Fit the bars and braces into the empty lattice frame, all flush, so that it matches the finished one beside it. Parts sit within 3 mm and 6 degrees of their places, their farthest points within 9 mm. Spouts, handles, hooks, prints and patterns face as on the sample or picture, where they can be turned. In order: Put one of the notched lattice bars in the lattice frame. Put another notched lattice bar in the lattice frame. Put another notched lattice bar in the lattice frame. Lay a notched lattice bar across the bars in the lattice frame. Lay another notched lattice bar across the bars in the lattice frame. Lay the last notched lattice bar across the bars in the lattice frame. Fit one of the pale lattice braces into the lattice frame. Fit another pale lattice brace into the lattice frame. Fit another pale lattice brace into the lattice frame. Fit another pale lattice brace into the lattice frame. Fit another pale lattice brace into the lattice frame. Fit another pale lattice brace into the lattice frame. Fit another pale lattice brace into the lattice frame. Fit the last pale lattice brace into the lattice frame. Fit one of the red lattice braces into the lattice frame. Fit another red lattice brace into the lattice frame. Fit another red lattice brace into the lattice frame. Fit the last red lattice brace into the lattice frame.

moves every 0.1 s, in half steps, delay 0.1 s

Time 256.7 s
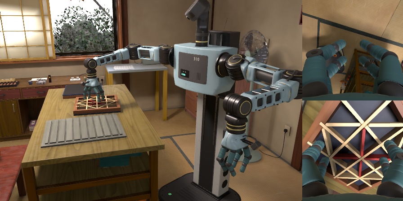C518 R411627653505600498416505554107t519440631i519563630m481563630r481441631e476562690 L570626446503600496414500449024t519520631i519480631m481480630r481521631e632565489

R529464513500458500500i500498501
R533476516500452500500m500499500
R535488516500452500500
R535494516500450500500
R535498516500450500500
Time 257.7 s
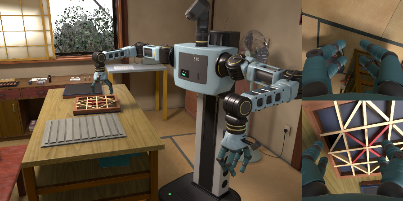C518 R424621659503600501401503490105t519439631i519561631m481560631r481439631e488561699 L570626446503600496414500449024t519520631i519480631m481480630r481521631e632565489

R535498516500450500500e531504518
R535500516500450500500e531502518
R537500516500450500500e533500518
R537500516500450500500e531500516
R535500516500452500500e533500516
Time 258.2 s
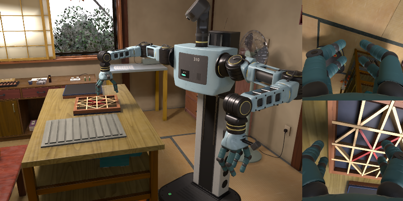C518 R432621662502600502411503455105t519439631i519561631m481560631r481439631e495561703 L570626446503600496414500449024t519520631i519480631m481480630r481521631e632566489

R535500516500452500500e535500516
R535498518498452500500e537500514
R535498518498450500500e537500514
R535498516498450500500e537498514
R535500516500450500500e535498512
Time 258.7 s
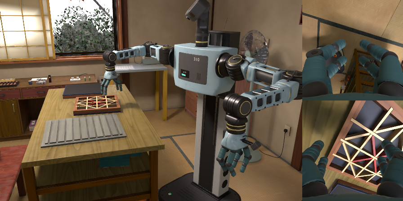C518 R439621665501600501432502427105t519439631i519561631m481560631r481439631e503561706 L570626446503600496414500449024t519520631i519480631m481480630r481521631e632565489

R537500516500450500500e537498510
R537500516500452500500e539500510
R535498516500452500500e538504506
R535498516498452500500
R535500516498450498500
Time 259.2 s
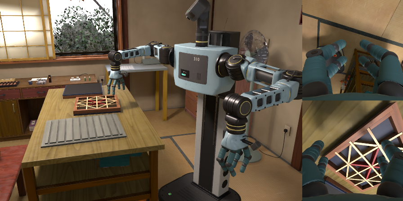C518 R446621668500600501462501407105t519439631i519561631m481560631r481439631e511561708 L570626446503600496414500449024t519520631i519480631m481480630r481521631e632565489

R537500518500450498500
R535500516500450498500
R533500516500452500500
R527500513498452500500
R523500511498456500500
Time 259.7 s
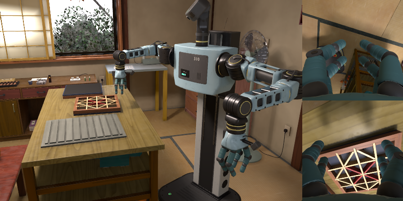C518 R453621672500600501498501400105t519439631i519561631m481560631r481439631e520560709 L570626446503600496414500449024t519520631i519480631m481480630r481521631e632565489

R514498509500464500500e516504501
R510498505500474500500
R506500504500484498500
hold
hold
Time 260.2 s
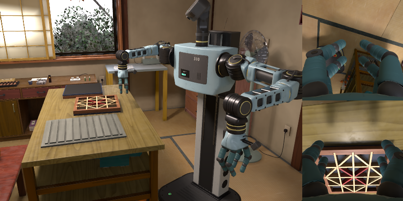C518 R455621673500600500519500402105t519439631i519561631m481560631r481439631e522561710 L570626446503600496414500449024t519520631i519480631m481480630r481521631e632565489

R500500500500500500500
hold
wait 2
R506514502
R510530504
R514554505500500502500
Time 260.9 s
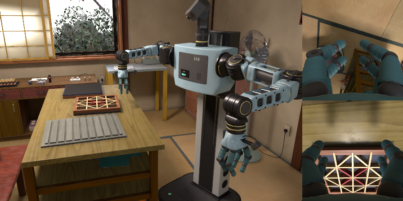C518 R456622673501600500520500402105t519439631i519561631m481560631r481439631e522561710 L570626446503600496414500449024t519520631i519480631m481480630r481521631e632565489

R512570505
R510578504e496506500
R504574502e488510501
R496560500
R488544499
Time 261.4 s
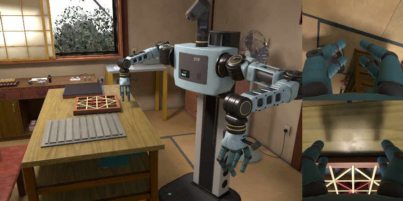C518 R457637673500600500520500402105t519439631i519561631m481560631r481439631e521561710 L570626446503600496414500449024t519520631i519480631m481480630r481521631e632566489

R482526497
R478514495
R474504497
R472500499
R468498502
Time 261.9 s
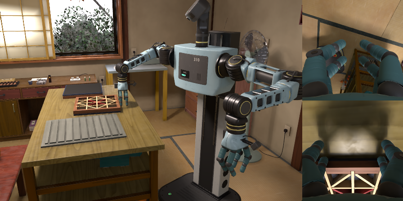C518 R453641673500600500520500402105t519439631i519561631m481560631r481439631e515562709 L570626446503600496414500449024t519520631i519480631m481480630r481521631e632566489

R460498502
R454500502498502500500
R450500502
R448498501
R448498501500504502500
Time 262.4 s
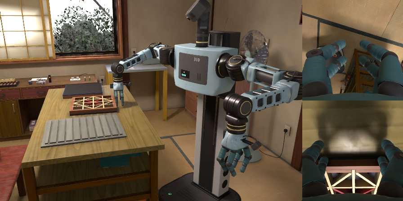C518 R445642673501600500520500402105t519439631i519561631m481561631r481440631e508563708 L570626446503600496414500449024t519520631i519480631m481480630r481521631e632566489

R448498503m500499501r500500499
R450498502m500498501
R450498502
R450498502
R454498502r500499500
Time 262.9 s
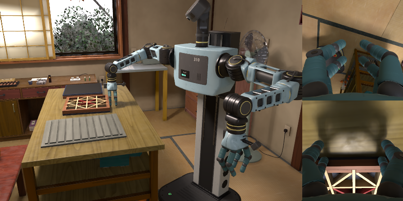C518 R435641673500600500519500402105t519439631i519561631m481561631r481440631e499563705 L570626446503600496414500449024t519520631i519480631m481480630r481521631e632566489

R460498502m500497500
R470498501
R480498501500504502500
R488498503
Rm500498501
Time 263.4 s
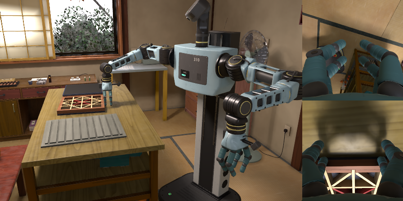C518 R428642673500600500518500402105t519439631i519561631m481560631r481439631e495563703 L570626446503600496414500449024t519520631i519480631m481480630r481521631e632566489

R496498502500502500500
hold
hold
hold
R508498504
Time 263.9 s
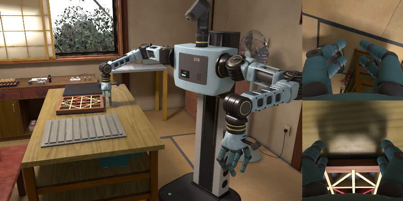C518 R427641673500600500518500402105t519439631i519561631m481560631r481439631e494563703 L570626446503600496414500449024t519520631i519480631m481480630r481521631e632566489

R516492505
R526478507e531506513
R530460505m500501500
R528430505
R522406505
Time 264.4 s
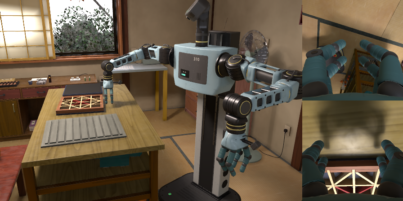C518 R432636674500600500517500401105t519439631i519561631m481559632r481439631e500564705 L569626446503600496414500449024t519520631i519480631m481480630r481521631e632565489

R516384503
R514376503e516502505
R510382502
R508396502
R506422502
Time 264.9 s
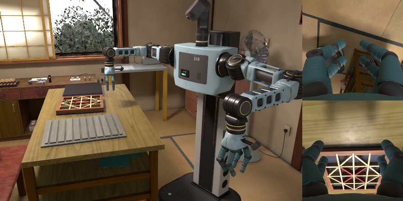C518 R434612675499600500517500401105t519439631i519561631m481560632r481439631e504564706 L570626446503600496414500449024t519520631i519480631m481480630r481521631e632565489

R504446502
R502470502
hold
hold
hold
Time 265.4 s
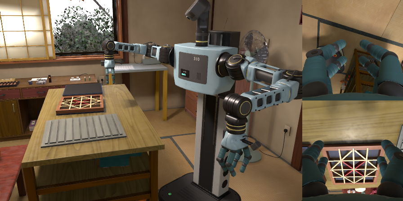C518 R434605675500600500517500401105t519439631i519561631m481560632r481439631e503563706 L569626446503600496414500449024t519520631i519480631m481480630r481521631e632565489

hold
hold
hold
hold
hold
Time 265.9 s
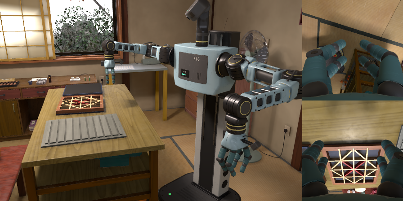C518 R434605675500600500517500401105t519439631i519561631m481560632r481439631e503563706 L569626446503600496414500449024t519520631i519480631m481480630r481521631e632565489

hold
hold
hold
hold
hold
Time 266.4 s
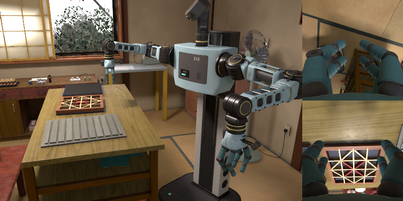C518 R434605675500600500517500401105t519439631i519561631m481560632r481439631e503563706 L569626446503600496414500449024t519520631i519480631m481480630r481521631e632565489

done
